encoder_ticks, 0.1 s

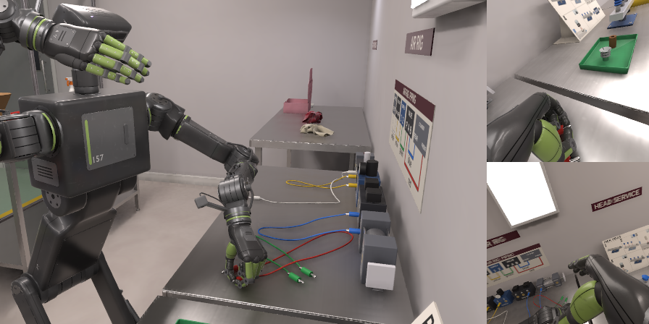R joints 101 63 -34 130 -84 82 -76, 335 -138 481, 21 80 -56, 98 -18 10, 96, tips 15 -12 123, 21 106 124, 4 106 125, -13 107 122, -28 104 102. L joints 56 27 -72 97 43 -57 54, 502 -19 -5, -10 -28 -96, -94 35 -1, 0, tips 18 -38 105, 19 -54 106, 6 -43 71, -10 -40 64, -21 -39 58. Torso joints 465. Base. Camera 941 -680 520, -51 81 -28, 85 53 0
3193,2767,1664,3532,1092,2981,1184,96,15,-12,123,21,106,124,4,106,125,-13,107,122,-28,104,102,2686,2350,1225,3154,2534,1396,2667,0,18,-38,105,19,-54,106,6,-43,71,-10,-40,64,-21,-39,58,465,0,0,2048

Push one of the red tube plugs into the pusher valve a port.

3193,2767,1664,3532,1093,2981,1184,96,15,-12,123,21,106,124,4,106,125,-13,107,122,-28,104,102,2689,2340,1225,3142,2535,1397,2665,0,18,-41,104,20,-51,106,6,-43,68,-10,-40,61,-20,-39,56,465,0,0,2048
